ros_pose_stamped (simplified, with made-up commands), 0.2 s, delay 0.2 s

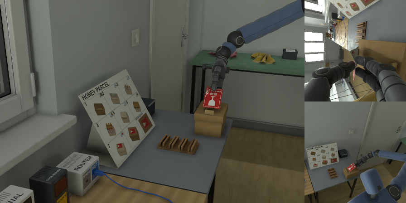R 707 -229 185, -9 88 -46, 5 -46 -89, 0, tips 0 -10 176, 15 7 178, -15 9 177. Base. Camera 349 1289 661, 38 -86 -33, -91 -41 2
pose: {position: {x: 0.7071, y: -0.2291, z: 0.1854}, orientation: {x: -0.853, y: -0.044, z: 0.027, w: 0.520}}
gripper: {position: 0.0000}
thumb: {thumb_x: 0.0000, thumb_y: -0.0100, thumb_z: 0.1758}
index: {index_x: 0.0152, index_y: 0.0073, index_z: 0.1776}
middle: {middle_x: -0.0152, middle_y: 0.0086, middle_z: 0.1772}
base: {forward: 0.0000, left: 0.0000, turn_left: 0.000}

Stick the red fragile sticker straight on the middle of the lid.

pose: {position: {x: 0.7071, y: -0.2302, z: 0.1653}, orientation: {x: -0.892, y: -0.048, z: 0.027, w: 0.449}}
thumb: {thumb_x: 0.0000, thumb_y: -0.0018, thumb_z: 0.1722}
index: {index_x: 0.0152, index_y: 0.0003, index_z: 0.1746}
middle: {middle_x: -0.0152, middle_y: 0.0046, middle_z: 0.1762}
